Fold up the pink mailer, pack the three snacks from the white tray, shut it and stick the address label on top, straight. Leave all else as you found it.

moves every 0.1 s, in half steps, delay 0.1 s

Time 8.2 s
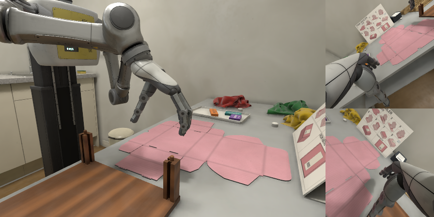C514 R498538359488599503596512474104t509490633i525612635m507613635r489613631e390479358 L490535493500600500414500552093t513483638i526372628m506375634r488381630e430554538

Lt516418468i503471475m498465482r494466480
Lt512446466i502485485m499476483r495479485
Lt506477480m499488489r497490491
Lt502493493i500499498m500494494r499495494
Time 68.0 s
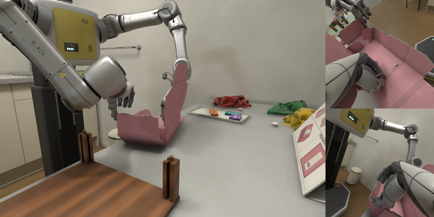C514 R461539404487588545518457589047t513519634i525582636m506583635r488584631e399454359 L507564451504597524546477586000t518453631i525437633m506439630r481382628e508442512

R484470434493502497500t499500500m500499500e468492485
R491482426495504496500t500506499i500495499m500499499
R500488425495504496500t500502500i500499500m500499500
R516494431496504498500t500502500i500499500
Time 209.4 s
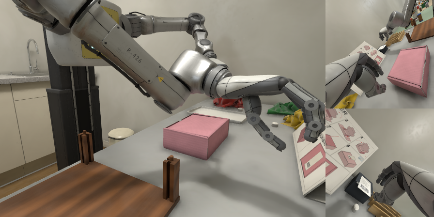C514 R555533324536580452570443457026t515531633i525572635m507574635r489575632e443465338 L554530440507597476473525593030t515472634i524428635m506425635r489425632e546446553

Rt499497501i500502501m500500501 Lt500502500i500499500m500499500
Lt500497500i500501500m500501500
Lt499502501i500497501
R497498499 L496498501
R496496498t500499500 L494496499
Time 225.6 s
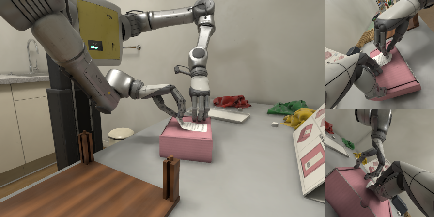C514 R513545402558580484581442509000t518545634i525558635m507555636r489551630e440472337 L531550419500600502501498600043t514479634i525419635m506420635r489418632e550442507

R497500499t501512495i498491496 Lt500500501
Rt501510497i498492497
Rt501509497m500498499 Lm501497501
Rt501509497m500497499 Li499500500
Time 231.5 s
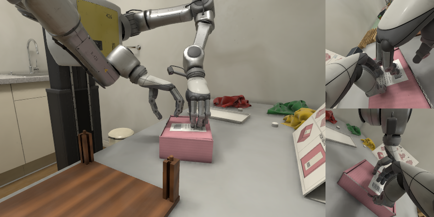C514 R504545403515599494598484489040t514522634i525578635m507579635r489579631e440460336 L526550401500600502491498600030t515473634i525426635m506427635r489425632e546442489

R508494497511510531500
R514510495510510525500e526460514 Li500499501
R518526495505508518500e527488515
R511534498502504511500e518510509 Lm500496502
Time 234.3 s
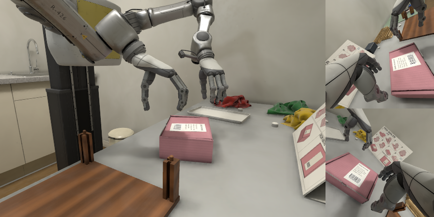C514 R500530373510600499599490486079t511504634i525598635m507598635r488599632e409440327 L545532425503600495472506596074t511494634i525404635m506404636r489403632e549430521

R486470379498494482500e396492493 L551482603491478497500e491510622
R487472388497496485500 L551482603491478497500r500499500e484512619
R492482431498498489500 L552482602491478497500e476512615
R498492475 L552480602491478497500e468510613
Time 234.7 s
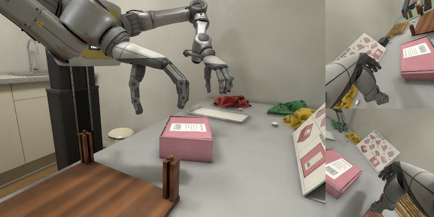C514 R498525351520598498597480490079t511503634i525599635m507598635r488599632e391438327 L556528446508599488457514589079t511497634i525401636m506401636r489401631e546433548

L552482602491478497500e462510608
L549482597491478497500e459510593
L529488560
L507496522497496499500
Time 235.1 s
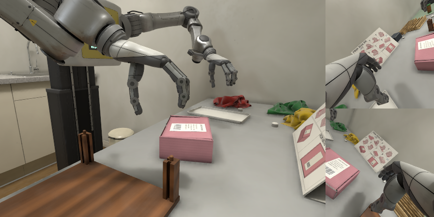C514 R498525351521598497597479490079t511503634i525599635m507598635r488599632e390439327 L566525464512598483446521581079t511497634i525401636m506401636r489401631e538434567

L500500500
hold
hold
hold
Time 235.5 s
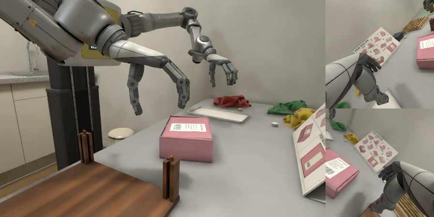C514 R498525350521598497597479490079t511503634i525599635m507598635r488599632e390439327 L566525464512598482445521581079t511497634i525401636m506401636r489401631e537435568

hold
hold
hold
hold
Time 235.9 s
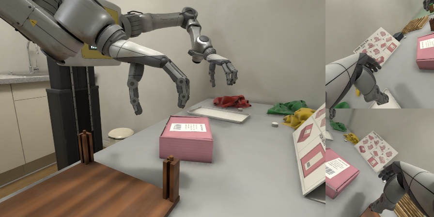C514 R498525351521598497597479490079t511503634i525599635m507598635r488599632e390439327 L566525464512598482445521581079t511497634i525401636m506401636r489401631e537435568

hold
hold
hold
hold
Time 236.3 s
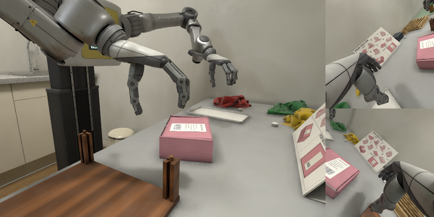C514 R498525351521598497597479490079t511503634i525599635m507598635r488599632e390439327 L566525464512598482445521581079t511497634i525401636m506401636r489401631e537435568

hold
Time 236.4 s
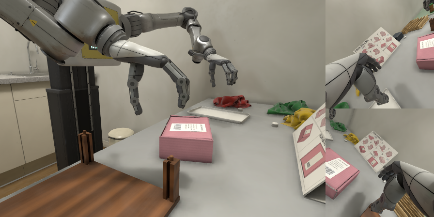C514 R498525351521598497597479490079t511503634i525599635m507598635r488599632e390439327 L566525464512598482445521581079t511497634i525401636m506401636r489401631e537435568

hold
L498498501
done
